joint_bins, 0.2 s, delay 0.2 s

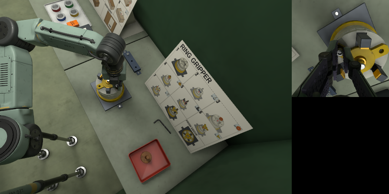R joints -76 105 69 117 -114 -101 68, 607 99 127, 0 0 -100, -92 40 0, 9. Torso joints 614. Base. Camera 537 -190 760, 24 27 -93, 90 -42 11

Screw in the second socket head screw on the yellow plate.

128 130 129 128 127 129 220 0 127 128 128 128
